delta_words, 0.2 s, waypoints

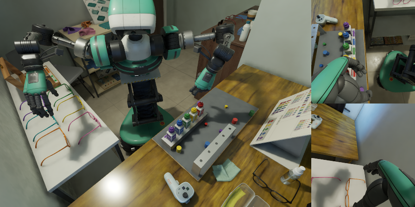R -443 429 457, 0 100 0, 22 0 -98, 96, tips 15 -12 123, 21 106 124, 4 106 125, -13 107 122, -28 104 102. L 174 517 641, -13 79 60, 44 -50 75, 42, tips 15 -18 124, 24 -75 125, 7 -75 125, -10 -41 66, -22 -39 59. Base. Camera 706, -4 70 71, 100 5 0

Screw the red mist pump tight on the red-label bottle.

R right 0 L right 2 up 1 near 5 tipaway 10 ccw 21 tipright 12 open 1t500500500i500500500m500500500r500500500l500500500 B500500500
